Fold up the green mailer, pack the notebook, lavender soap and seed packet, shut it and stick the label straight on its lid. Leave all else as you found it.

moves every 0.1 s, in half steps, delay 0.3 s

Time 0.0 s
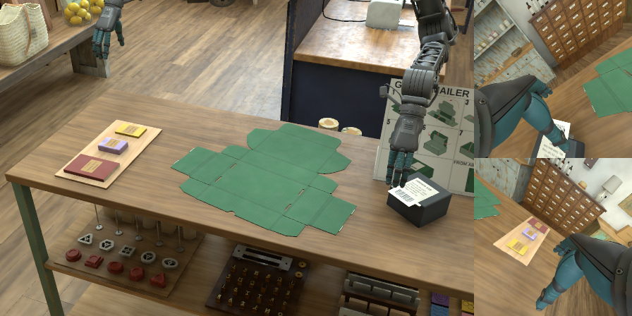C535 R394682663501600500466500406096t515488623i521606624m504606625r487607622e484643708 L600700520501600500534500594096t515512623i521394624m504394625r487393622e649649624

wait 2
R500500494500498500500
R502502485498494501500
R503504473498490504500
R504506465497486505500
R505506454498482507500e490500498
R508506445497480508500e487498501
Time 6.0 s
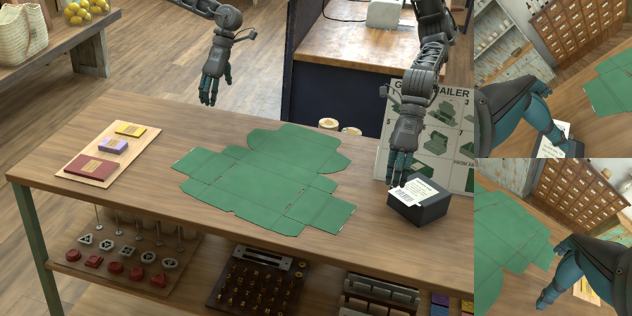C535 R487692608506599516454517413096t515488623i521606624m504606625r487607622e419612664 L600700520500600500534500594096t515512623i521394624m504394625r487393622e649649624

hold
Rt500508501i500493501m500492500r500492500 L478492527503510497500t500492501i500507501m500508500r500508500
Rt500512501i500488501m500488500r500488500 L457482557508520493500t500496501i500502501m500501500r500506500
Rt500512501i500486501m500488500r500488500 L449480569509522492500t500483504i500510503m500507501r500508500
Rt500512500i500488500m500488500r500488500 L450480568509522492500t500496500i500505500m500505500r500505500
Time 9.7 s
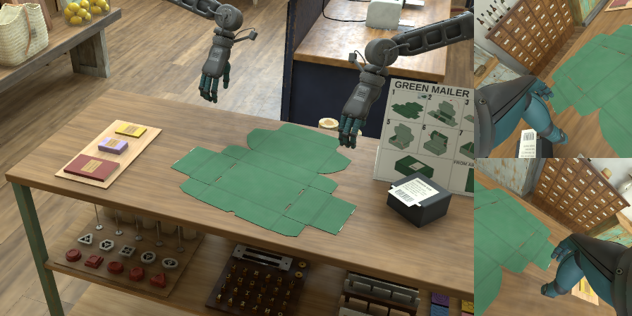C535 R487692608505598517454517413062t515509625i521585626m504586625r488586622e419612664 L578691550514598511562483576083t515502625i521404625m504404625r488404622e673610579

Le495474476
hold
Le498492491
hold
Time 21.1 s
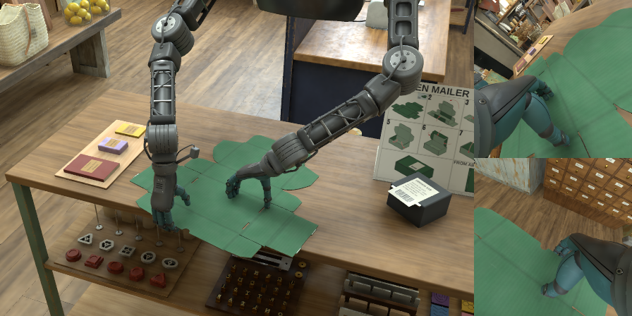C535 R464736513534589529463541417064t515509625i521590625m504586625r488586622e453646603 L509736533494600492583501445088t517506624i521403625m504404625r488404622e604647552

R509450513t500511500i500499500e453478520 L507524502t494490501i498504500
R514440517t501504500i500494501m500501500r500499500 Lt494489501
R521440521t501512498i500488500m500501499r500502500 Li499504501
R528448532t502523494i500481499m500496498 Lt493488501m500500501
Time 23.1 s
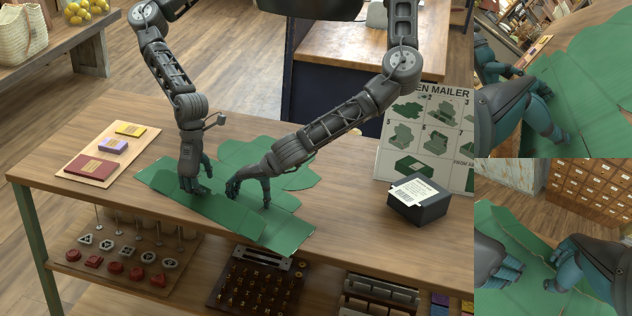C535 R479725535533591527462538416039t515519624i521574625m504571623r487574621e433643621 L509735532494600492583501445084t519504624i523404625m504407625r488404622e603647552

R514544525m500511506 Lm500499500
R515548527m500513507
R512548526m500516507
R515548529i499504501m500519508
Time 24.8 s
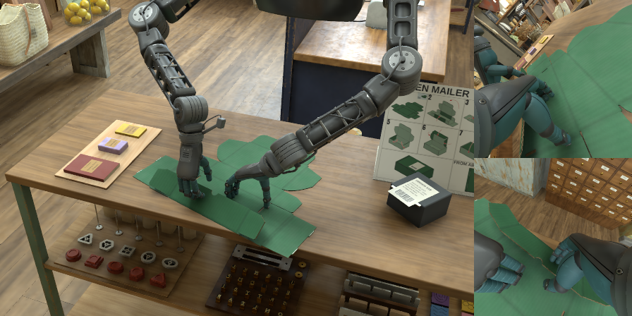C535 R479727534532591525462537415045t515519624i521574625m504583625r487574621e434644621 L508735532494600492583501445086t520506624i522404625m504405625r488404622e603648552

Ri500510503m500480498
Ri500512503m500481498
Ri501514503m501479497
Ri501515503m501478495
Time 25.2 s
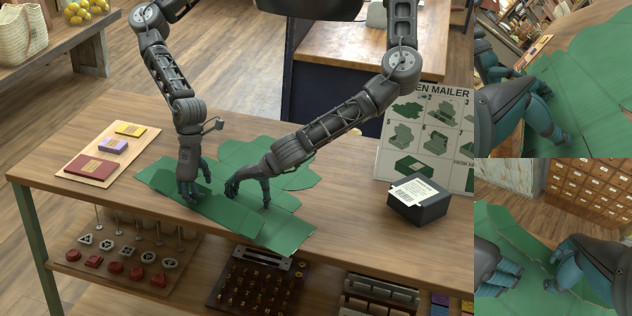C535 R478728533533591524461536415047t515519624i521569624m504592628r487574621e434645621 L508735532494600492583501445086t521506624i522404625m504405625r488404622e603648552

Ri501517503m501476495
Ri500518503m500477495
Ri500519503m500483496
Ri500520502m500485496
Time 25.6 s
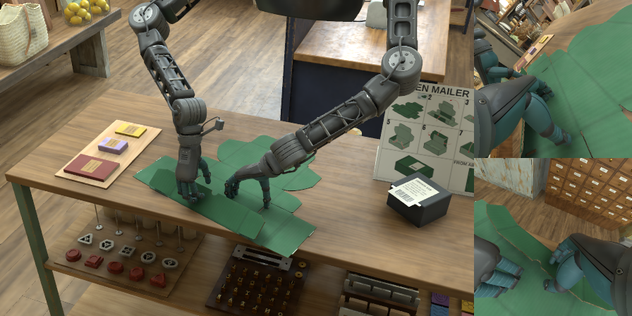C535 R478728532533592523462535415041t515519624i521568624m504581626r487574621e434645621 L508735532494600492583501445086t521506624i522404625m504405625r488404622e603648552

Ri501521502m500489498
Ri501521502
R521552540i501521502m500500501
R520550538t500505500i501507503m500498503r500496500
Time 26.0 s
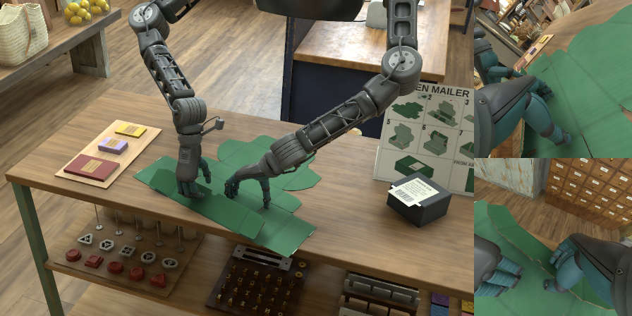C535 R479728533533591524462536415032t515519624i521570625m504563621r487574621e434645621 L508735532494600492583501445086t521506624i522404625m504405625r488404622e603648552

R516536534i500500501m500501504
R512518526i500498501m500502504r500496500
R507504518t500504500i500495500m499501503r500496500
R501490504t500504500m499500503r500496500
R496482493t500504500i500493499r500496500
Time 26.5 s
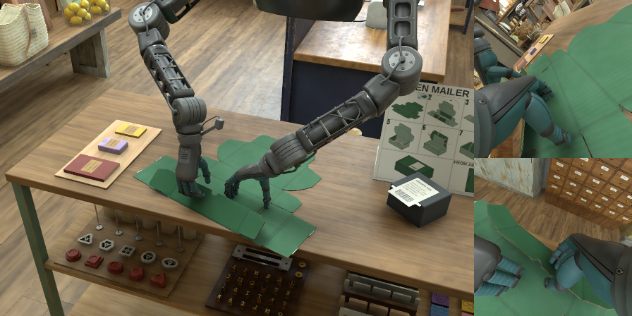C535 R478728533533591525462537415028t515523624i521570625m505562622r487571621e434644621 L508735532494600492583501445087t520506624i522404625m504405625r488404622e603648552

R491480487t500504501i500494500m500496501r500496500e501484486
R489484481t500504500i500495500m501494500r500496500
R486488478t500504500i500496500m501494499r500496500
R487494479497500500500t500506500i500494500m500499500r500496500
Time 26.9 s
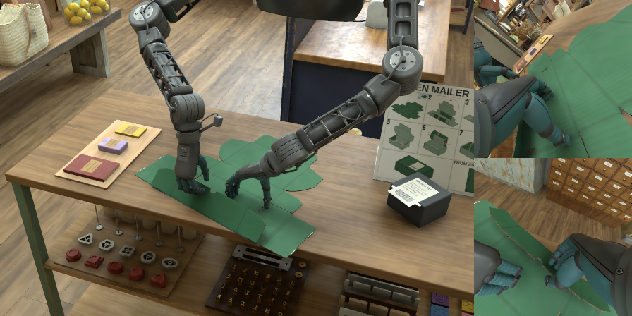C535 R478724532534590529463541417022t515527624i521564625m503564626r487566621e434643619 L509736532494599492583501445087t517506624i521404625m503405625r488404622e603647552

R487496479491502502500m500501499r500496500
R487500482485504508500t500505500i501500500r500496500
R486504483479506510500t500505500i500502500r500496500
R485508486475506511500t500505500i500503500r500496500
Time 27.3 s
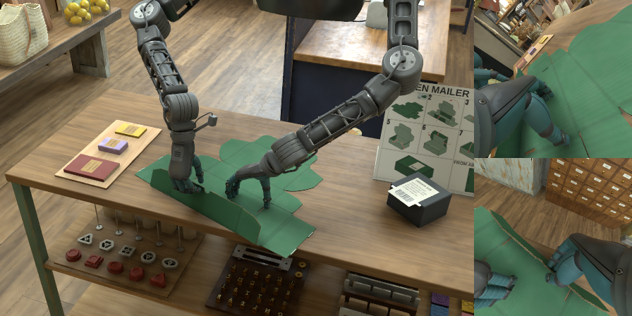C535 R475721527534590528463540416012t515533625i521558626m504560626r487561621e435641617 L509736532494599492583501445087t517506624i521404625m503405625r488404622e603647552

R485508489471506512500t500505500r500496500
R488510489469506514500t500505500r500496500
R488508489472506514500t500507498i500495499m500498500r500498500
R495506494482504507500t501518492i499487496m500494498r500499500
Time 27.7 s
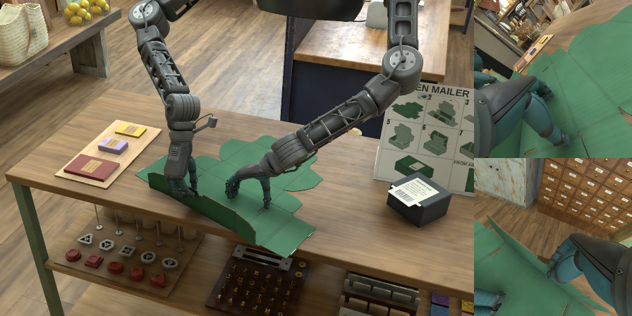C535 R471722523528595511457523413007t515538625i521559626m504562625r487557621e434642619 L509736532494599492583501445087t517506624i521404625m503405625r488404622e603647552

Rt503528485i499481493m500491497
Rt504530483i499480491m500492496
Rt503527485i499478490r500499500
Rr500498500
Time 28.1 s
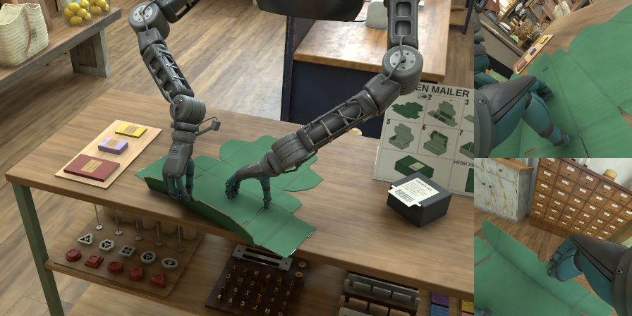C535 R469724520521598495452505412000t516544623i521558626m504558624r487554621e433645623 L509736533494599492583501445087t517506624i521404625m503405625r488404622e603647552

Rt502526486m501495498
Rr501494497
hold
hold
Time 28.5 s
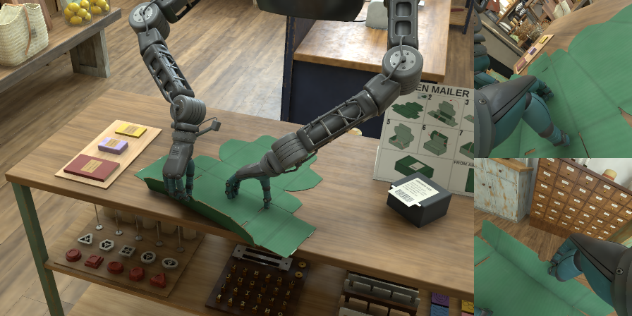C535 R469724520521598495452505412000t516546623i518558625m504557623r487554622e433645623 L509736532494599492584501445087t517506624i521404625m503405625r488404622e603647552

R498496504513502494500t501514494i502488496m500497499r500498499e498484486 L508526503500502500500
R498494507526502488500t500501500i500501500m499500500r500500501 L508528503499502498500
R498492510534500484500t500498500i499502500m500502500r500503500 L508528503497502497500
R501492513534500484500t500497500i499504500m500505500r500504500 L508530503
R506494516528500486500t499486500i500510500m501509500r500512500 L507530505
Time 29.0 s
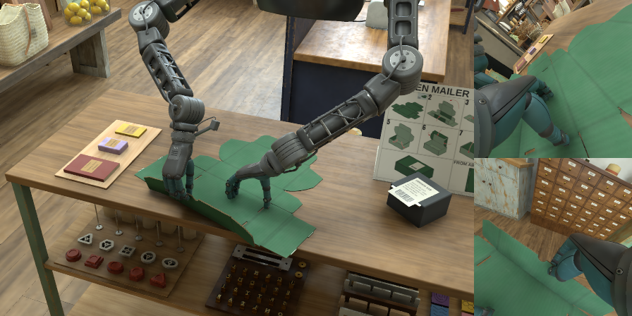C535 R469723521524597501452512413000t516545623i517558625m504557624r487553621e433644622 L509736532494599492584500445087t517505624i521403625m503404625r488404622e603647552

R511496519522498489500t499476501i501513500m500515501r501515500
R513496524515498492500t499480501i501511499m500510501r501511500
R515498527510500496500i503507500m500507501r500510500
R519500531t500496500i503503500
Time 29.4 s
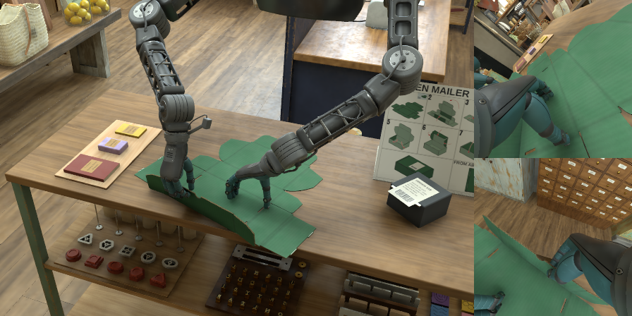C535 R470721523534592521455536418013t515537623i517565626m504564624r487562622e435641617 L509736532494599491583500445087t518505624i521403624m504404625r488404622e603647552

R522502531i503501500m500502500
R523508533i503500500
R523512533e491500514
R525514534t500499500
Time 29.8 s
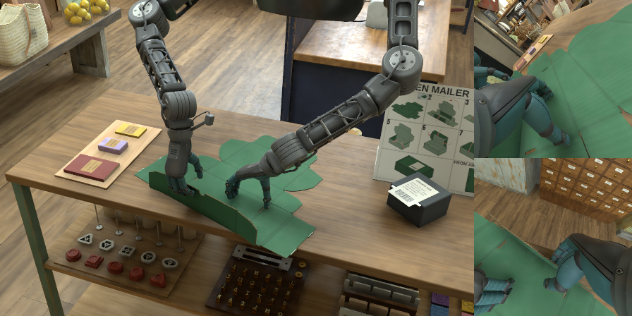C535 R474720529536589527456541420039t515521624i520575626m504574625r487574622e434640617 L509736532494599491583500445087t518505624i521403625m504404625r488404622e603647552

R525518534i500499500m499498500
R523522533i499499500
R521528530m500495500
R518532527
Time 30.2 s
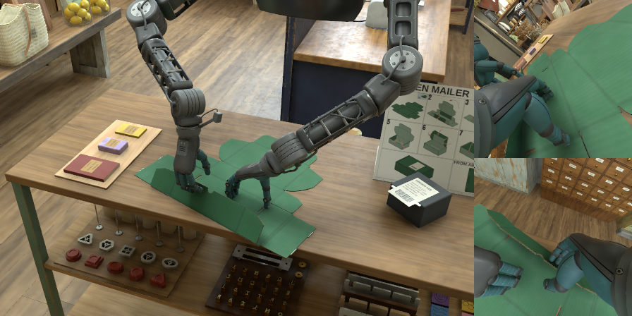C535 R478722535536590526456541420041t515520624i522575625m504578625r487575622e432641620 L509736532494599491583500445087t518505624i521403625m504404625r488404622e603647552

R519538531m501493500
R519536531m500493501
R521534530m500493502
Rm500493502r500501500
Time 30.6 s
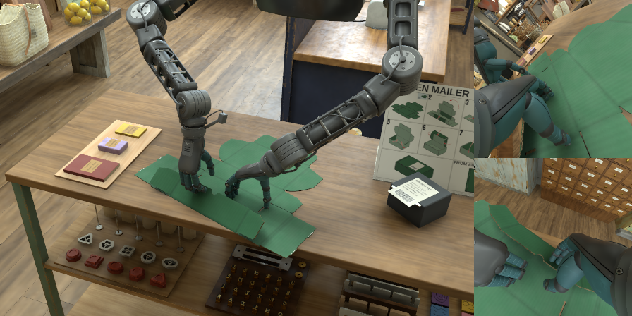C535 R480725537535590525456539419041t515520624i521574625m504577624r487575622e432642622 L509736532494599492583500444087t519505624i522403625m504404625r488404622e603647552

hold
R520534533m500493503
R523540536
R526546539m501493503
R528552542
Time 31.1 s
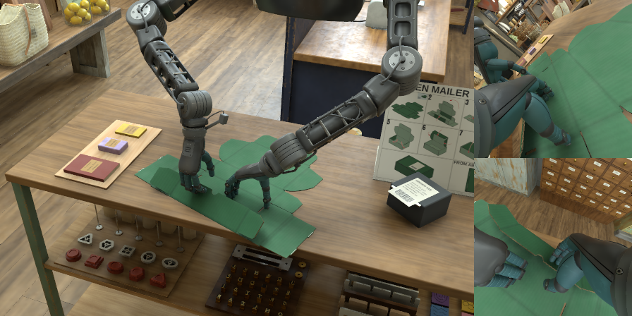C535 R480725537534591523455537419040t515520624i521574625m504576624r487575622e432643623 L508736532494599492583500444087t520505624i523403625m504405625r488404622e603648552

R531558545m501494504
R535564549m500496505
R538568552
R540568555m500500506
